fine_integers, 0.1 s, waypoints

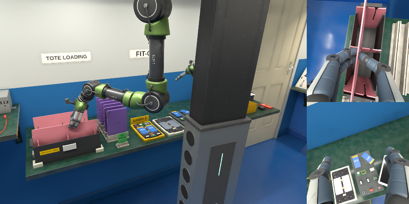R 555 -242 1118, 65 -4 -76, -13 -99 -5, 126, tips 0 -75 146, 12 74 147, -12 74 147. L 333 560 992, -20 47 -86, 98 17 -13, 0, tips 0 7 144, 12 -6 146, -12 -6 146. Base. Camera -760 559 1542, 86 -36 -37, -37 -93 3
55547,-24245,111804,-29314,2160,-10888,12610,0,-7487,14558,1151,7365,14673,-1152,7365,14673,33265,56009,99207,-17365,-19971,-3200,0,0,697,14426,1151,-645,14609,-1151,-625,14617,0,0,0

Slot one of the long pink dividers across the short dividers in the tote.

55553,-24240,111789,-29321,2049,-10828,12610,0,-7483,14560,1152,7360,14675,-1151,7360,14675,33160,56447,98944,-17625,-20201,-2841,0,0,-1868,12868,1151,1741,13224,-1152,1857,13128,49,21,0
